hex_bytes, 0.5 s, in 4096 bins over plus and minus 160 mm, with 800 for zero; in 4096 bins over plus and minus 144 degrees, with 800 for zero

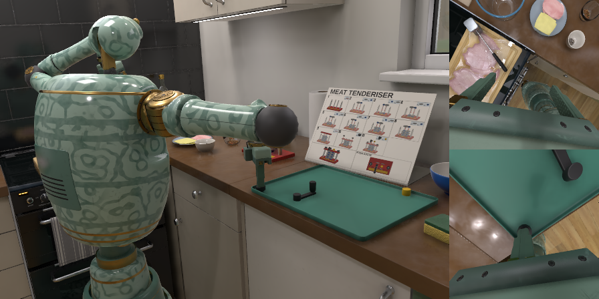R 83 415 1076, 0 100 0, 13 0 -99, 0. L -435 162 1537, 18 96 23, 78 0 -62, 110. Base. Camera 446, -2 27 96, 100 6 0

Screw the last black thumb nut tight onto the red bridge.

88F8347F3800800800FFF800800800800800800000800800800
